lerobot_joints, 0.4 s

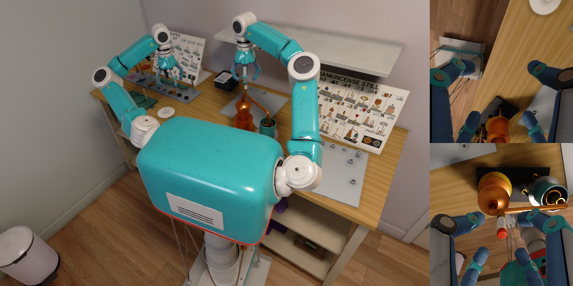R joints 125 19 -78 56 -59 104 48, 434 36 1229, 0 -3 -100, -95 -31 1, 53, tips 0 -34 123, 33 0 124, 0 33 123, -31 0 124. L joints 80 84 -44 104 -71 115 100, 394 382 1177, 0 0 -100, 57 82 0, 80, tips 0 47 123, 47 0 123, 0 -46 123, -47 0 123. Torso joints 454. Base. Camera -469 -287 1798, 63 35 -70, 41 -91 -8
{"right_j1.pos": 124.9, "right_j2.pos": 19.4, "right_j3.pos": -78.4, "right_j4.pos": 55.9, "right_j5.pos": -59.1, "right_j6.pos": 103.8, "right_j7.pos": 47.8, "right_grip.pos": 42, "right_thumb_x.pos": 0.0, "right_thumb_y.pos": -33.6, "right_thumb_z.pos": 123.5, "right_index_x.pos": 33.1, "right_index_y.pos": 0.0, "right_index_z.pos": 123.6, "right_middle_x.pos": 0.0, "right_middle_y.pos": 32.6, "right_middle_z.pos": 123.5, "right_ring_x.pos": -31.0, "right_ring_y.pos": 0.0, "right_ring_z.pos": 123.8, "left_j1.pos": 80.0, "left_j2.pos": 83.6, "left_j3.pos": -43.8, "left_j4.pos": 103.8, "left_j5.pos": -70.5, "left_j6.pos": 114.7, "left_j7.pos": 100.1, "left_grip.pos": 63, "left_thumb_x.pos": 0.0, "left_thumb_y.pos": 46.6, "left_thumb_z.pos": 123.1, "left_index_x.pos": 46.8, "left_index_y.pos": 0.0, "left_index_z.pos": 123.3, "left_middle_x.pos": 0.0, "left_middle_y.pos": -46.4, "left_middle_z.pos": 123.1, "left_ring_x.pos": -46.6, "left_ring_y.pos": 0.0, "left_ring_z.pos": 123.2, "t1.pos": 454.3, "forward.pos": 0.0, "left.pos": 0.0, "turn_left.pos": 0.0}

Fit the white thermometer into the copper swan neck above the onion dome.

{"right_j1.pos": 128.0, "right_j2.pos": 29.9, "right_j3.pos": -79.5, "right_j4.pos": 66.2, "right_j5.pos": -54.1, "right_j6.pos": 105.0, "right_j7.pos": 49.4, "right_grip.pos": 63, "right_thumb_x.pos": 0.0, "right_thumb_y.pos": -46.7, "right_thumb_z.pos": 123.1, "right_index_x.pos": 47.6, "right_index_y.pos": 0.0, "right_index_z.pos": 123.4, "right_middle_x.pos": 0.0, "right_middle_y.pos": 47.1, "right_middle_z.pos": 123.2, "right_ring_x.pos": -46.3, "right_ring_y.pos": 0.0, "right_ring_z.pos": 123.0, "left_j1.pos": 80.0, "left_j2.pos": 83.6, "left_j3.pos": -43.8, "left_j4.pos": 103.9, "left_j5.pos": -70.5, "left_j6.pos": 114.7, "left_j7.pos": 100.1, "left_grip.pos": 63, "left_thumb_x.pos": 0.0, "left_thumb_y.pos": 46.7, "left_thumb_z.pos": 123.1, "left_index_x.pos": 47.1, "left_index_y.pos": 0.0, "left_index_z.pos": 123.3, "left_middle_x.pos": 0.0, "left_middle_y.pos": -46.7, "left_middle_z.pos": 123.1, "left_ring_x.pos": -46.3, "left_ring_y.pos": 0.0, "left_ring_z.pos": 123.2, "t1.pos": 454.2, "forward.pos": 0.0, "left.pos": 0.0, "turn_left.pos": 0.0}
